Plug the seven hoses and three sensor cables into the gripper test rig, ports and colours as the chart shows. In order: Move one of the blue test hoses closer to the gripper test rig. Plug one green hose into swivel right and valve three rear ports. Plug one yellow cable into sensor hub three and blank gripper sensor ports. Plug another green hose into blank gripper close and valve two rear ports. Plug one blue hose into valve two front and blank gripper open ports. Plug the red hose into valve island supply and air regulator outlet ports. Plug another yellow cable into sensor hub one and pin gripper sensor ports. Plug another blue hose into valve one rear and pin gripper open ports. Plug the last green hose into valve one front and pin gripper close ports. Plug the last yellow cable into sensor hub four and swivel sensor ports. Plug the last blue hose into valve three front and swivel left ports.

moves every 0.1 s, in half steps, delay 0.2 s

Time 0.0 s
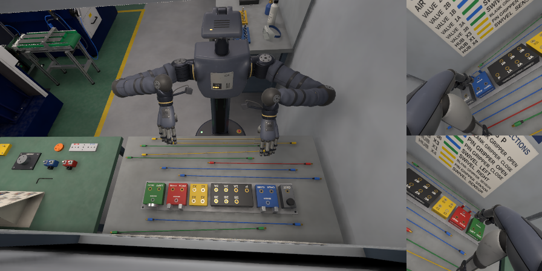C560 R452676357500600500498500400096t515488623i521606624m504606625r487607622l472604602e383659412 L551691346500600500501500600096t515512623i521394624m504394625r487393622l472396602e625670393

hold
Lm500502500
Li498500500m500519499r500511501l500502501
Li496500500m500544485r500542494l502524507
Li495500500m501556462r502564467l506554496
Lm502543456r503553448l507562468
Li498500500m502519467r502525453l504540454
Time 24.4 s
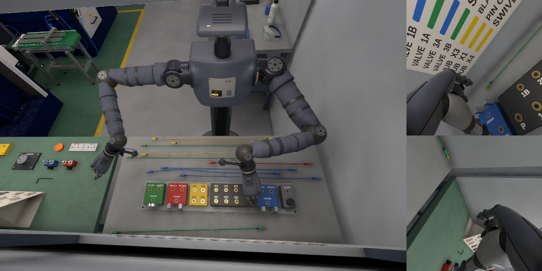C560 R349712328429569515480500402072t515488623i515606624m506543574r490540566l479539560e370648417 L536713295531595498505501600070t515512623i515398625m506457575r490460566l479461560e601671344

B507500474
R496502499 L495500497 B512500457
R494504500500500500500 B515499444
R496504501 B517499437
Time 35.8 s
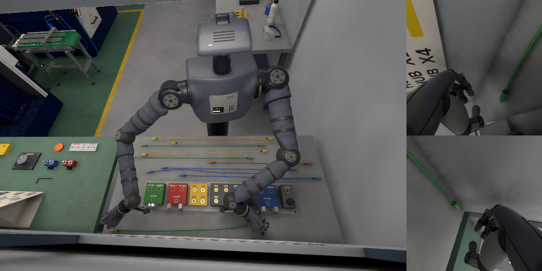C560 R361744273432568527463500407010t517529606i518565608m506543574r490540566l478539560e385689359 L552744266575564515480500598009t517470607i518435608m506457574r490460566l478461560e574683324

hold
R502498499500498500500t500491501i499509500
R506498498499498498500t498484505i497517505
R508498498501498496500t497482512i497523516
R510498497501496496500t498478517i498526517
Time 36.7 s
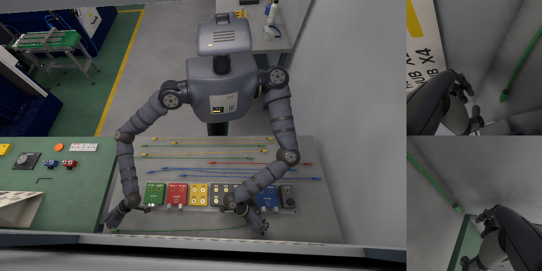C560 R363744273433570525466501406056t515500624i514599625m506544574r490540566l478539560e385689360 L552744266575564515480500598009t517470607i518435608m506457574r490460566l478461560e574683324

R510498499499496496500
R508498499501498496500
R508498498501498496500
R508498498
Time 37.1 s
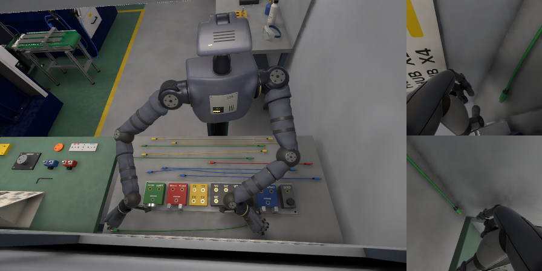C560 R365744272435572524468502405071t515489623i515605624m506544574r490540566l478539560e384688360 L552744266575564515480500598009t517470607i518435608m506457574r490460566l478461560e574683324

R510498497501498497500
R510498497501496496500
R508498498499496496500
R508498499499498496500
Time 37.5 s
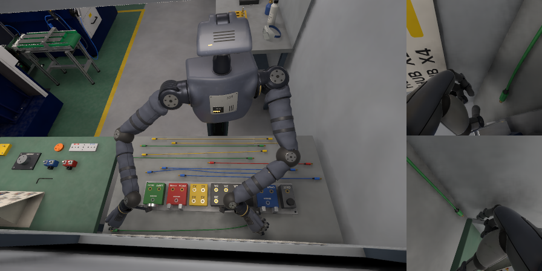C560 R367743272436574523469504405072t515488623i515606623m506544574r490540566l478539560e384688360 L552744266575564515480500598009t517470607i518435608m506457574r490460566l478461560e574683324

R508498499501498496500
R508498498501496497500
R507496496499496498500
R508496498499498496500
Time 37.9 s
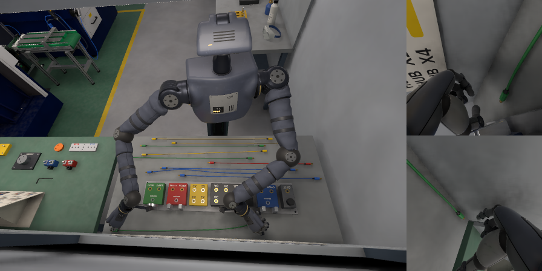C560 R369743271438576522472504404072t515488623i515606623m506544574r490540566l478539560e384687360 L552744266575564515480500598009t517470607i518435608m506457574r490460566l478461560e574683324

R508498499501498496500
R508498499501498496500
R508498498501498496500
R508498498
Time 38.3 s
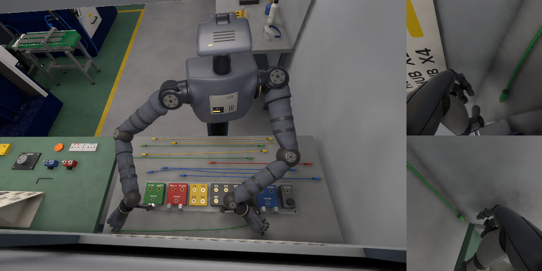C560 R370743271440577520474505403072t515488623i515606623m506544574r490540566l478539560e384687360 L552744266575564515480500598009t517470607i518435608m506457574r490460566l478461560e574683324

R508498498499496498500
R508498498499496496500
R508496498501498496500
R510496497501498496500
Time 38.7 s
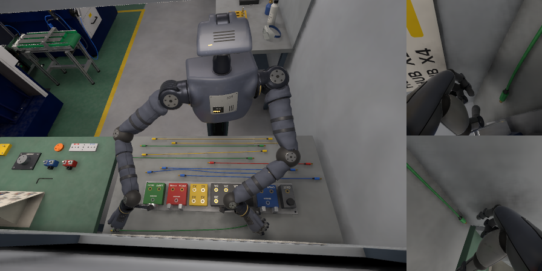C560 R372742270441579519476506403072t515488623i515606623m506544574r490540566l478539560e384687360 L552744266575564515480500598009t517470607i518435608m506457574r490460566l478461560e574683324

R510498497501496496500
R508502499
R504520501
R503540501
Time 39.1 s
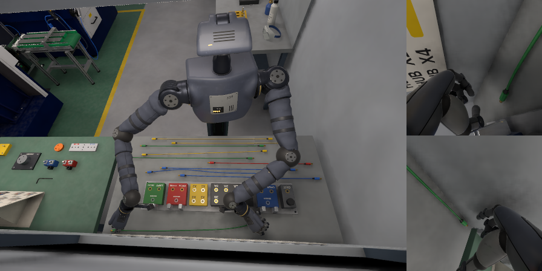C560 R374742269443581518479507403072t515488623i515606623m506544574r490540566l478539560e383686360 L552744266575564515480500598009t517470607i518435608m506457574r490460566l478461560e574683324

R500546500
R500546500
R500536500
R501526502
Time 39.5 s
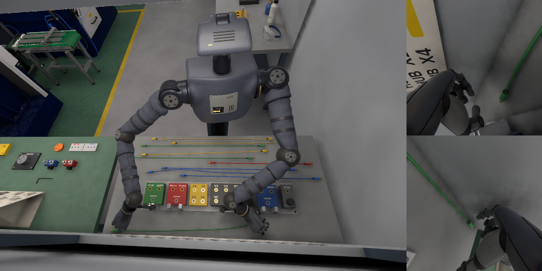C560 R375748269444581518479507402072t515488623i515606623m506544574r490540566l478539560e385690360 L552744266575564515480500598009t517470607i518435608m506457574r490460566l478461560e574683324

R500520500
R500518500
hold
R500502500
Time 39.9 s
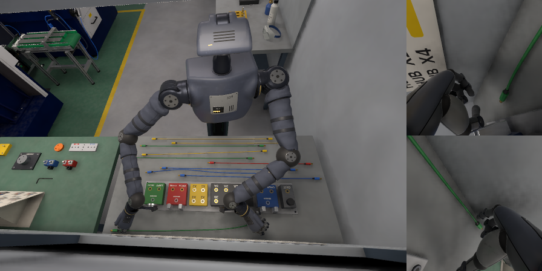C560 R374755269444581518479507402072t515488623i515606623m506544574r490540566l478539560e388693360 L552744266575564515480500598009t517470607i518435608m506457574r490460566l478461560e574683324

hold
hold
hold
hold
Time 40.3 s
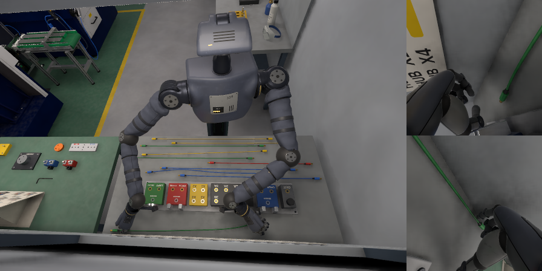C560 R375757269444581518479507402072t515488623i515606623m506544574r490540566l478539560e388693360 L552744266575564515480500598009t517470607i518435608m506457574r490460566l478461560e574683324

R501500510
R503498522
R502498525e483484518
R500500525499500498500
R500500525
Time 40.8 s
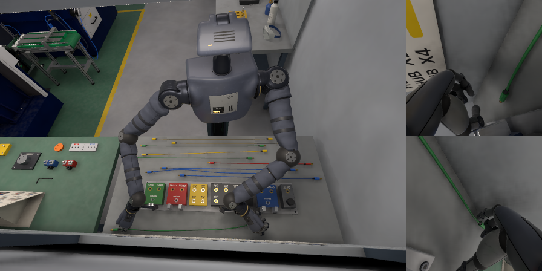C560 R375757271443581518479507402072t515488623i515606623m506544574r490540566l478539560e387693361 L552744266575564516480500598009t517470607i518435608m506457574r490460566l478461560e574683324

R502500525
R501500523
R502500525
R502500525
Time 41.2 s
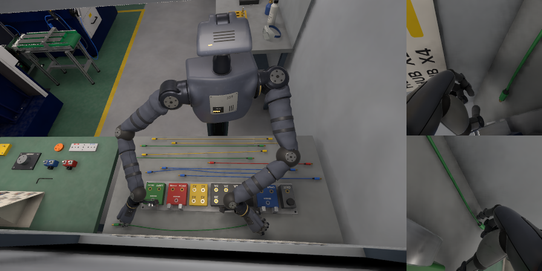C560 R375757277444581517479507402072t515488623i515606623m506544574r490540566l478539560e383689365 L552744266575564515480500598009t517470607i518435608m506457574r490460566l478461560e574683324

R502500525
R500500525
R500494521
R500472513
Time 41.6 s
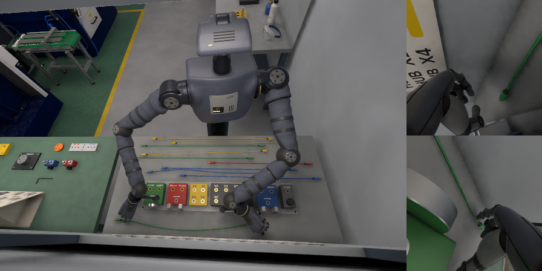C560 R375757282444581517479507402072t515488623i515606623m506544574r490540566l478539560e381687369 L552744266575564515480500598009t517470607i518435608m506457574r490460566l478461560e574683324

R501448502t500509501i500490502
R501438497t500515501i500482498
R501436496t500515499i500482496
R499436496t500512494i500485488
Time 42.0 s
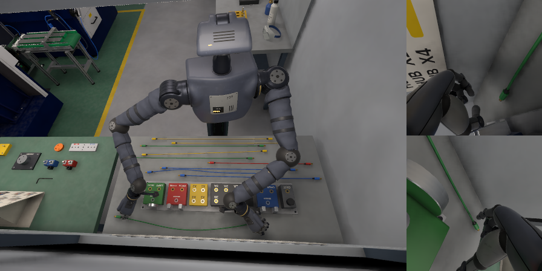C560 R375751285444581517479507402069t515490623i515604624m506544574r490540566l478539560e378682371 L552744266575564515480500598009t517470607i518435608m506457574r490460566l478461560e574683324

R499440496t501512486i501488485
R494462494501498502500t501511484i501490488
R488488489499494504500t501510488i501491494
R486500488499494504500t501512494i501491499
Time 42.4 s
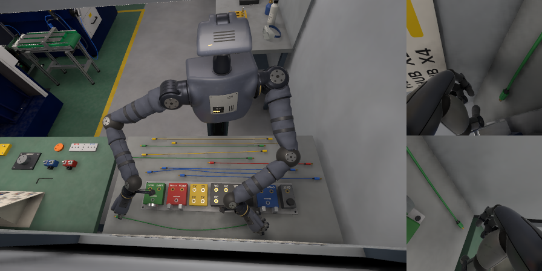C560 R375737284444581517479507402038t515509619i515580614m506544574r490540566l478539560e375674371 L552744266575564515480500598009t517470607i518435608m506457574r490460566l478461560e574683324

R486502488499494504500t501510498i501490500
R488502487497494505500t501511499i501495500
R488500487497494505500t500505500i500499500
R486500488499494504500t500500499i501496498m500500499r500500499l501500499
